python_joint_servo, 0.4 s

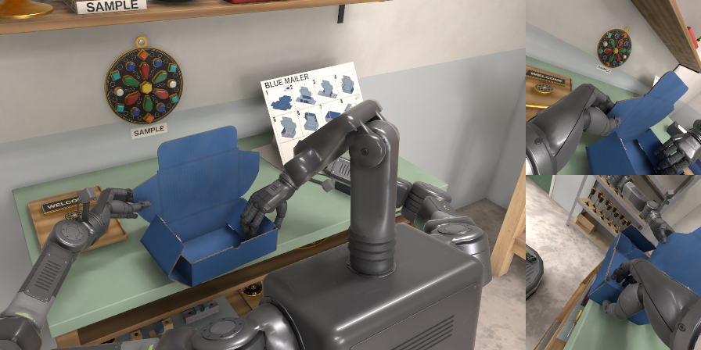R joints 75 42 -58 92 108 -73 -52, 504 -103 841, 0 19 -98, -7 98 19, 48, tips 15 21 124, 21 83 125, 4 85 125, -12 81 121, -27 91 109. L joints 76 59 -67 94 135 -22 15, 611 161 954, 4 -95 -30, -99 0 -14, 0, tips 15 -40 124, 20 -54 125, 4 -51 125, -12 -49 121, -28 -50 109. Torso joints 173. Base. Camera -300 414 1569, 73 -46 -51, -52 -86 4
right.servo_j([1.315, 0.731, -1.021, 1.613, 1.889, -1.272, -0.909])
right.gripper.move(0.048)
right.move_thumb(0.015, 0.021, 0.124)
right.move_index(0.021, 0.083, 0.125)
right.move_middle(0.004, 0.085, 0.125)
right.move_ring(-0.012, 0.081, 0.121)
right.move_little(-0.027, 0.091, 0.109)
left.servo_j([1.331, 1.028, -1.174, 1.636, 2.365, -0.375, 0.255])
left.gripper.move(0.000)
left.move_thumb(0.015, -0.040, 0.124)
left.move_index(0.020, -0.054, 0.125)
left.move_middle(0.004, -0.051, 0.125)
left.move_ring(-0.012, -0.049, 0.121)
left.move_little(-0.028, -0.050, 0.109)
torso.move(0.173)
base.move(0.000, 0.000, 0.000)

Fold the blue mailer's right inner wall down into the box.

right.servo_j([1.388, 0.690, -1.105, 1.623, 1.756, -1.339, -0.810])
right.gripper.move(0.038)
right.move_thumb(0.015, 0.026, 0.124)
right.move_index(0.021, 0.078, 0.125)
right.move_middle(0.004, 0.082, 0.125)
left.servo_j([1.331, 1.028, -1.175, 1.636, 2.364, -0.375, 0.257])
left.move_thumb(0.014, -0.060, 0.115)
left.move_index(0.020, -0.043, 0.120)
left.move_middle(0.005, -0.044, 0.122)
left.move_ring(-0.012, -0.046, 0.120)
